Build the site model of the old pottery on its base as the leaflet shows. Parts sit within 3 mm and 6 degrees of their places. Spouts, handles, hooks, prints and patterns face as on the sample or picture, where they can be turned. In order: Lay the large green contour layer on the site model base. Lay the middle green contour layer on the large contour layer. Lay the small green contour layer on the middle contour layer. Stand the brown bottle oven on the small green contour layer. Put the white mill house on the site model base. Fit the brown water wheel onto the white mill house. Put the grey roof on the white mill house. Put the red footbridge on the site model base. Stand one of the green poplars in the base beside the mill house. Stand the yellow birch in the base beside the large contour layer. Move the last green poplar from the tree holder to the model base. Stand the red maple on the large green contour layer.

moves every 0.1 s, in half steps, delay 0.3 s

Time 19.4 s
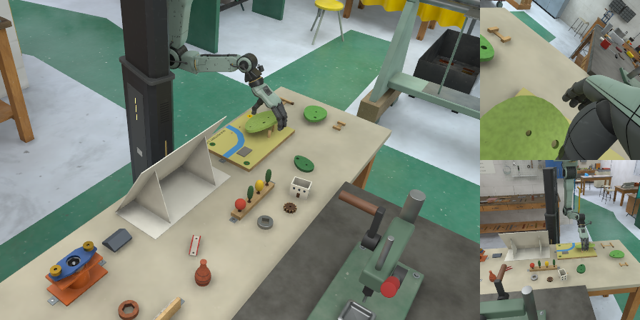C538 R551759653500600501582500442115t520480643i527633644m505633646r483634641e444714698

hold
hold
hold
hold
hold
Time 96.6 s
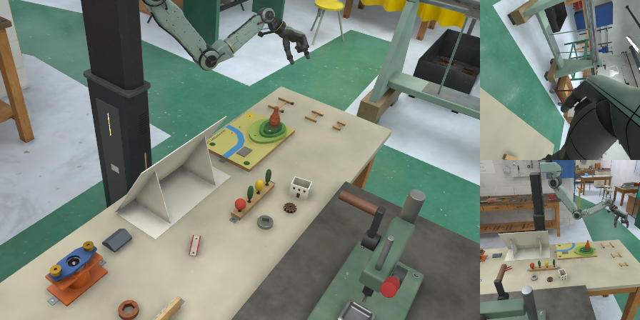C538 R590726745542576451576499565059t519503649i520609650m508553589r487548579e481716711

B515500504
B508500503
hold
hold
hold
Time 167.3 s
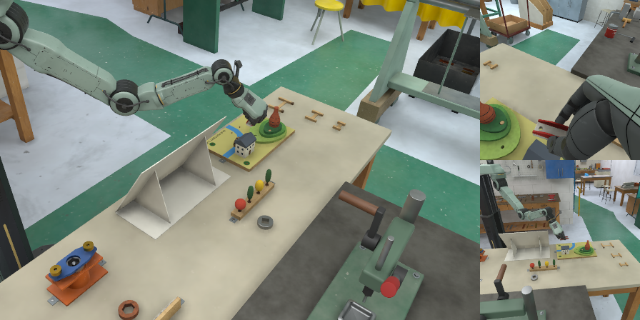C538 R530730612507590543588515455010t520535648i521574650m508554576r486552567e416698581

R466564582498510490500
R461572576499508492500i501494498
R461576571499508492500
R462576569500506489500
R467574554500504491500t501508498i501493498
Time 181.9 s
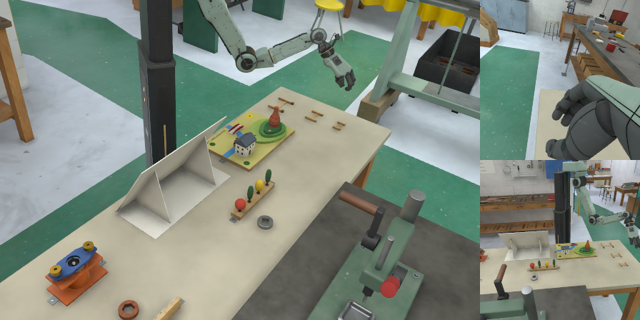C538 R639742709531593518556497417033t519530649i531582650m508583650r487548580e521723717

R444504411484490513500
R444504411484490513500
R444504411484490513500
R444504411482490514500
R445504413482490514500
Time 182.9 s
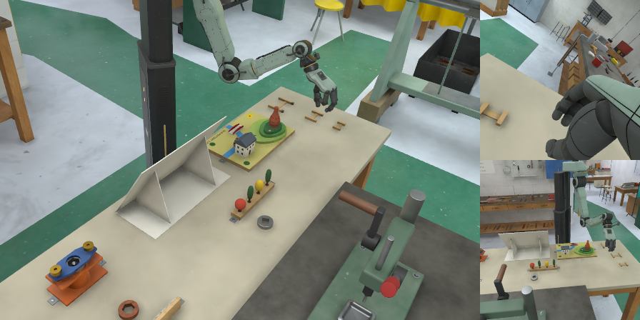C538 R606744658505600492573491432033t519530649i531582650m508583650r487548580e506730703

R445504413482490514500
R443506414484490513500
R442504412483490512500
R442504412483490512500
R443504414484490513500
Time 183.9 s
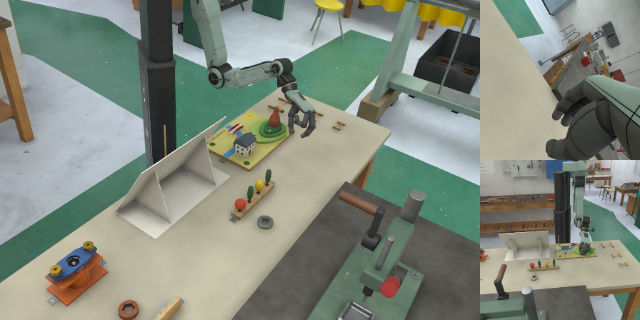C538 R574747608485591461587493451033t519530649i531582650m508583650r487548580e495732692

R443506414484490513500
R443504414484490513500
R449504424485490511500
R458504438487492510500
R470502456490496507500
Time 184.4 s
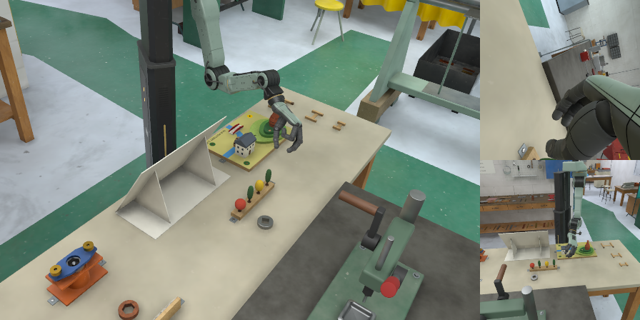C538 R557748583479582447592498461033t519530649i531582650m508583650r487548580e492731685

R482502473493498503500
R490500487496498502500
R497500497
hold
hold
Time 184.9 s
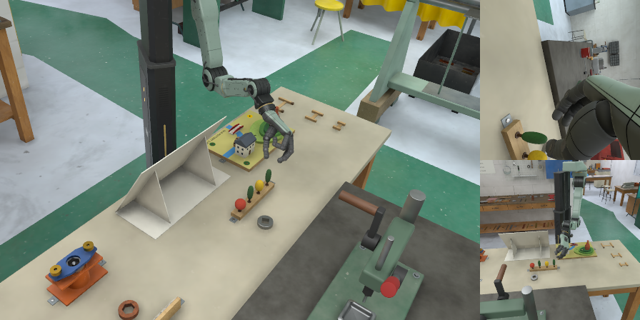C538 R550748572478577440594500466033t519530649i531582650m508583650r487548580e490730682

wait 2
R499510498
R498524496
R496538491
R494548485
R491546480
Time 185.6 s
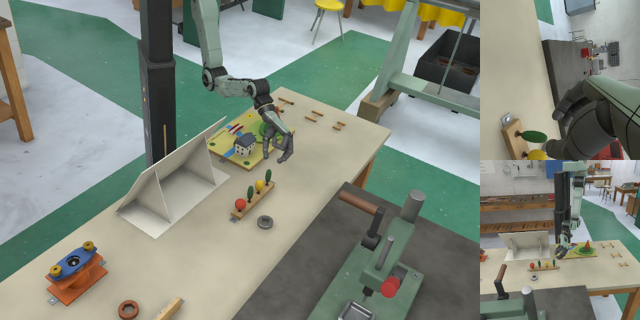C538 R550750571478577440594500466033t519530649i531582650m508583650r487548580e490730682

R491538475
R493526479
R494518487500500500500
R498510494
R499502498
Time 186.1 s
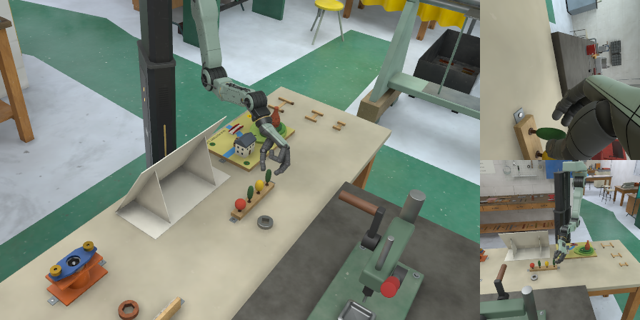C538 R548761566478577440594500465033t519530649i531582650m508583650r487548580e489730681

hold
hold
Rt500504500i500497500m500496500
Rt500505500i500495500m500495500
Rt500505500m500495500
Rt500505500i500495500m500495500
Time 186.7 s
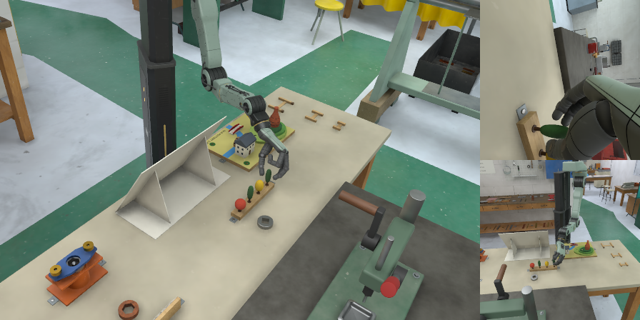C538 R547763565478577440594500465033t519530649i531582650m508583650r487548580e489730680

Rt500504500i500495500m500495500
Rt500504500i500495500m500495500
Rt500504500i500495500m500495500
Rt500500499i499500500m500495500
Rt500505498i499498499m500498499r500500499
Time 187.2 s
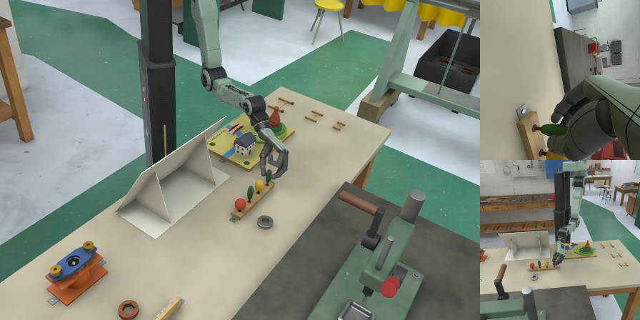C538 R547763565478577440594500465018t520538649i531574650m508574650r487548580e489730680

Rt501513496i499495498m499496497r500500497
Rt502519494i499492497m499494496r500500496
Rt501515496i499493498m500494497r500500496
Rr500500496
Rr500500497
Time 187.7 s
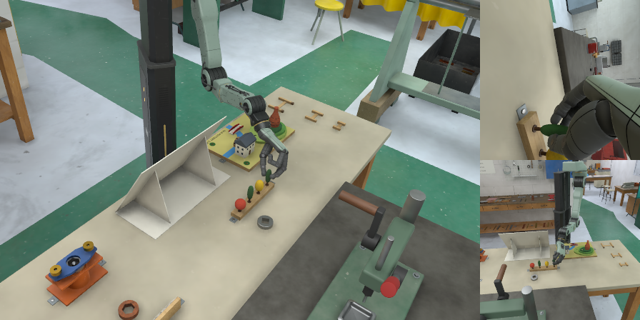C538 R547763565478577440594500465014t520539648i531572650m508572649r487548578e489730680

Rr500500497
Rt501515496i499492498r500501497
Rm499493497r500501497
R500492500t501516495r500501497
R500482500i498492497r500501497
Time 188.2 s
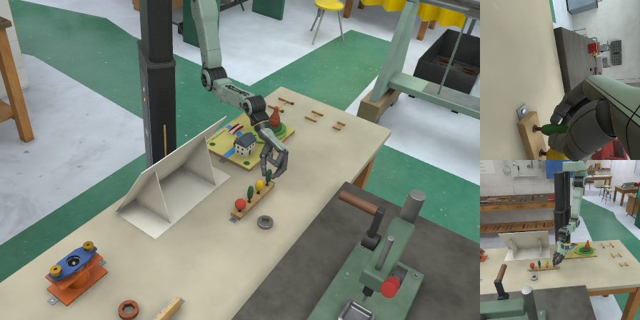C538 R547763565478577440594500465013t520540648i531572650m509572649r487549572e489730680

R497470503m500492497
R493458509500496500500t502517495r500502498
R485462522500490500500
R477476536500484500500t502518494i498491497m499491496
R466488552502478499500t502519494
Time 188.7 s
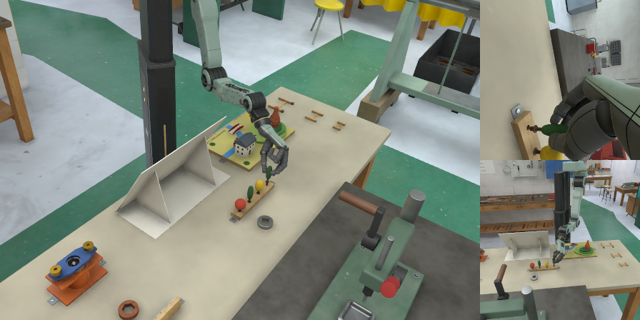C538 R547757566479577440594500467013t519540648i531572650m508572649r487551568e489730680

R458492564502470499500
R454492570502466499500
R453492573502466499500
R454494570502468499500
R457498562502470499500
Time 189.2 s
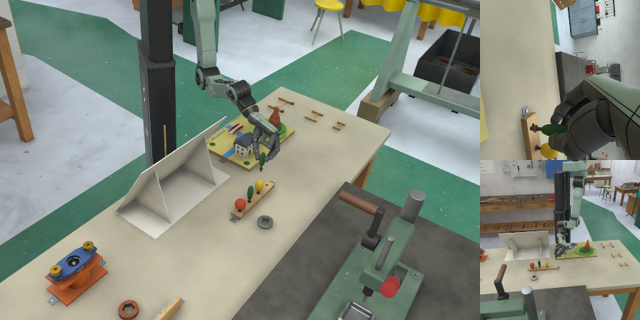C538 R538752581494577437599499490013t519540648i530572650m508572649r487552567e480734691

R465508550504476498500
R475524537504484500500
R486532523503490501500
R494530511
R499520503
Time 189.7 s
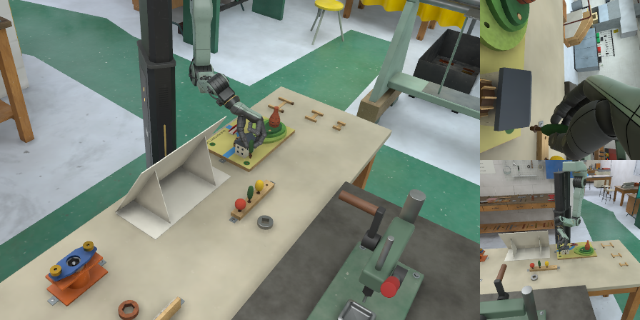C538 R529753596511578438599498515013t519540648i530572650m508572649r487552567e474736701

R500510500
R500504500500500500500
hold
hold
hold
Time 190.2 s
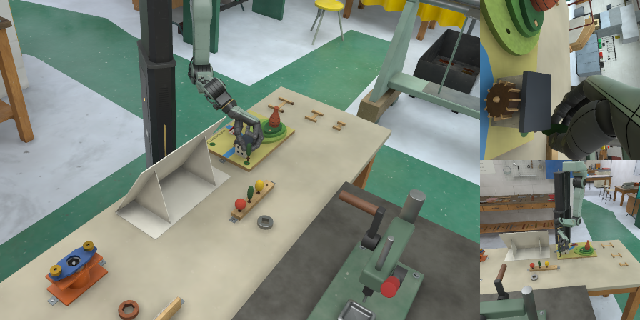C538 R528758598512578439599498517013t519540648i530572650m508572649r487552567e473736704

R499500498
R498504496501500502500
R498508496503500503500
R498510496
R498510496
R499510498
R500510500
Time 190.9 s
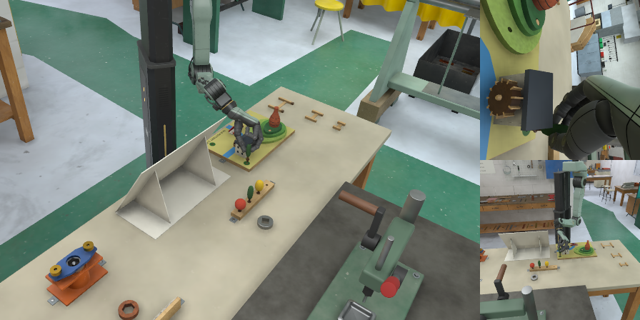C538 R528760597511579440599499516013t519540648i530572650m508572649r487552567e473736702

R501510502
R500510500
R500512500
R500514500
R500514500
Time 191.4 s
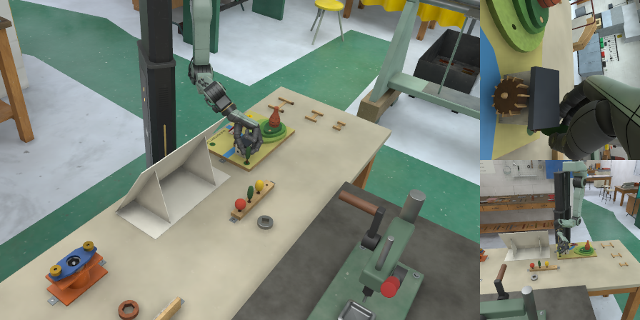C538 R528762597511579440599499516012t519540648i530572650m508572649r487552567e473736703

R500510500
hold
hold
R502500499
hold
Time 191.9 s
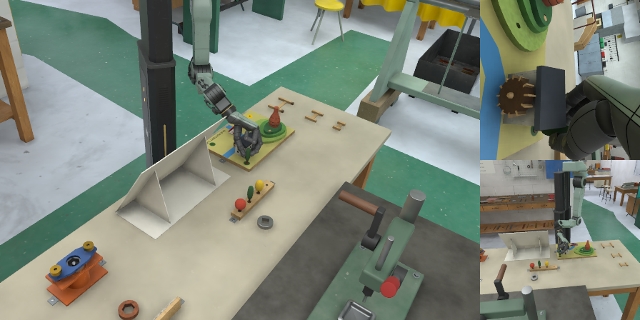C538 R527764597511579439599499517012t518540648i530572650m508572649r487552567e473736703

hold
R500502500
hold
R500500500
hold
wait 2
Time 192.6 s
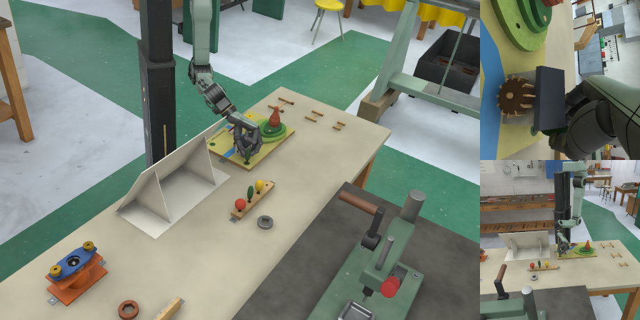C538 R528764597511579440599499517012t519540648i530572650m508572649r487552567e473736703

Rt502514496i499493498m500494498
Rt501505499i500497499m500498499
Rt500499500i500501500m500501500
hold
Ri500501500m500501500
Rt500499500i500501500
Rt500497500i500503500m500503500
Rt500493500i500507500m500507500r500498504
Rt501491500i500509500m500510500r500497507
Rt501490500i500511500m500511500r500497508
Rm500507500r500499507
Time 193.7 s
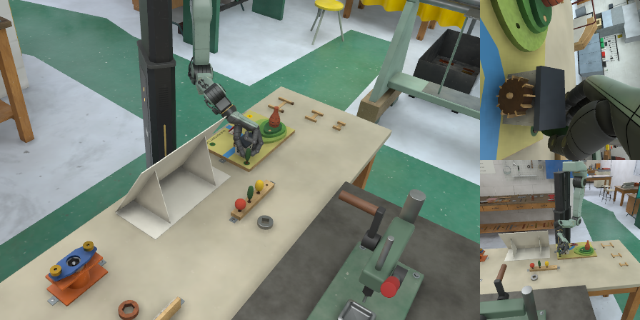C538 R528764597511579440599499516023t518535649i531577650m508577650r487551568e473736703

Ri500504500r500500505
Rr500500503
Rr500500502
hold
hold
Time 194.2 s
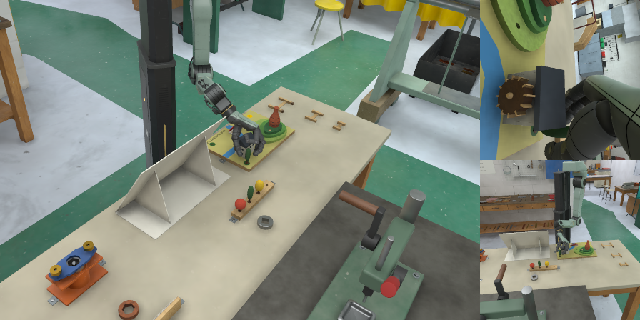C538 R528764597511579440599499516043t519525649i531587650m508588650r487548579e473736703

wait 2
R500498500
R500490504
R498480510
R498466512
R501456506501504502500
R507464491501512502500
R514478472500518500500
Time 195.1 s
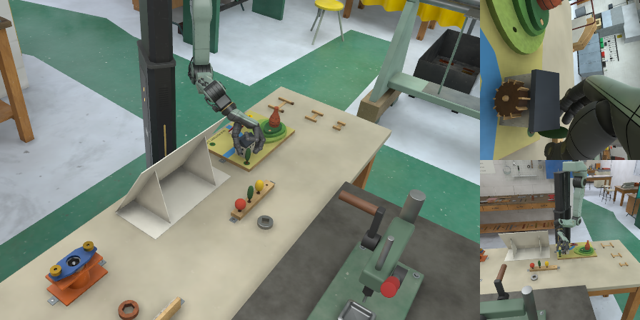C538 R527759598511579440599499516043t519525649i531587650m508588650r487549579e473737704

R521488454498526501500
R526494440498532501500
R530496433498536501500
R529496431496536502500
R529496431496536500500
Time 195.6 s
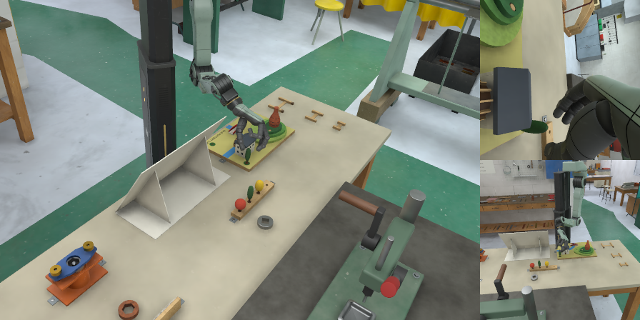C538 R531753589497579439600500496043t519525649i531587650m508588650r487549579e476736697

R529494431496536500500
R529494431496536502500
R530496433496536502500
R526496440497532499500
R521496449497526499500
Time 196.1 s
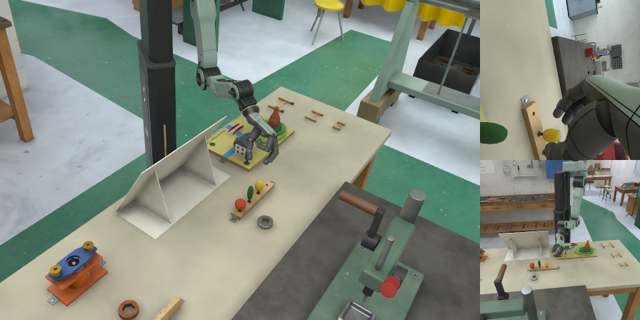C538 R538752570475578442593501462043t519525649i531588650m508588650r487549579e486731684

R515496465498518501500
R510498478498510501500
hold
R499500498498502501500
hold
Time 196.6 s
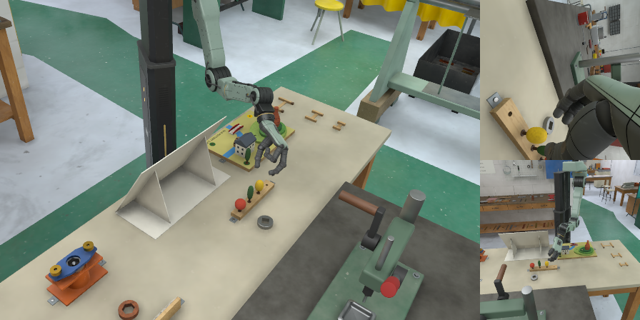C538 R543751558463577448582501443043t519525649i531588650m508588650r487549579e494726674

R500500500
R500502500
R500512500
R497524499
R493538494499500498500
R491546489
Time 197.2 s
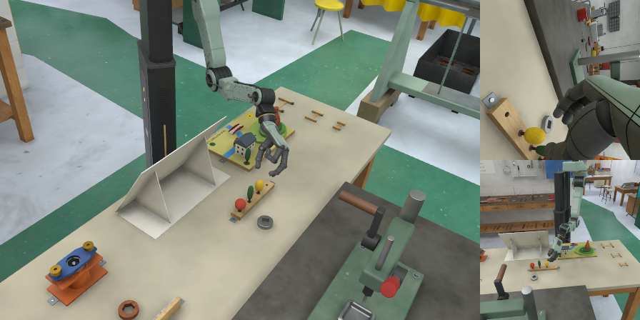C538 R543752558462576448582501442043t519525649i531588650m508588650r487549579e495726674

R487546484
R485538480500498500500
R488526483
R491518489
hold
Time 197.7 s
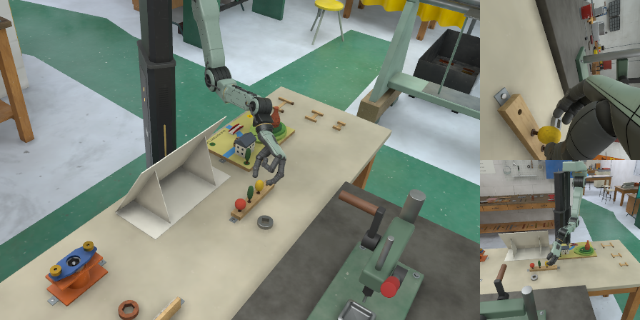C538 R540763555463576448582500442043t519525649i531588650m508588650r487549579e493726673

R500502500
hold
R500500500
Rt500502500i500498500m500498500
Rt500505500i500495500m500495500
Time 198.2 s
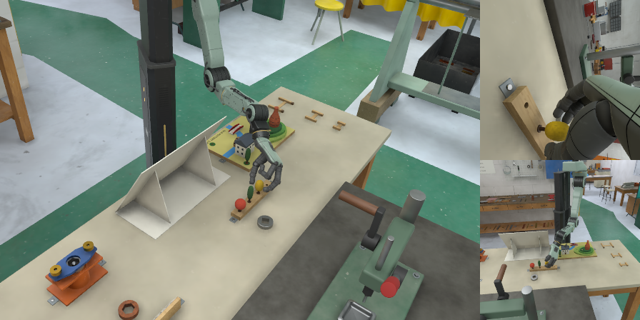C538 R539766553463577447582500443043t519525649i531588650m508588650r487549579e493726673

hold
Rt500504500i500495500m500495500
Rt500504500i500495500m500495500
Rt500504500i500495500m500495500
Rt500504500i500495500m500495500
Rt500504500i500495500m500495500
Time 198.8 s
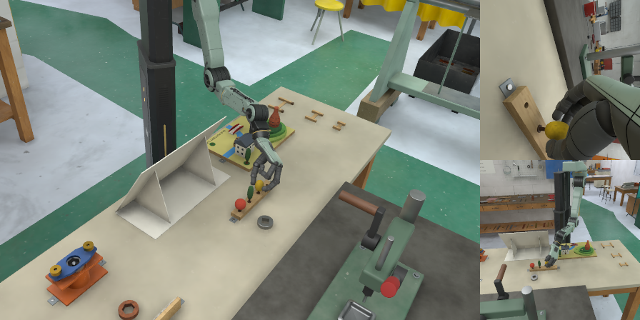C538 R539766552463577447582500443031t519531649i531581650m508581650r487549579e493726673

Rt500501500i500499500m500499500
Rt501509498i499497499m500497499r500500499
Rt501517495i499494498m500494497r500500496
Rt502521494i499491497m500491496
Rr500500496
